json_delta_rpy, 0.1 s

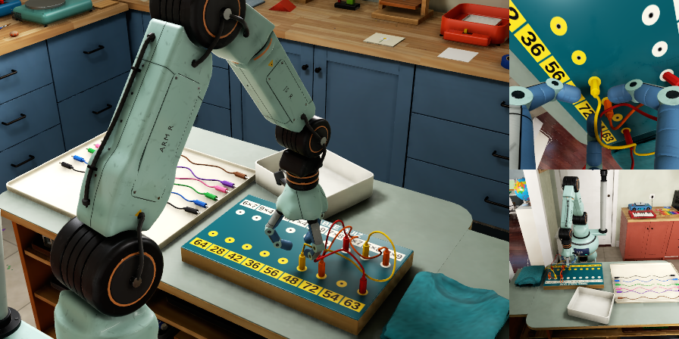R 386 -66 886, 0 0 -100, 51 -86 0, 34, tips 0 -25 132, 22 13 132, -22 12 132. Base. Camera -538 -620 1669, 71 51 -49, 57 -82 -2

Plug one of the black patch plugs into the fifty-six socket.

{"arm": {"position": {"x": -0.1, "y": 0.0, "z": 18.6}}}
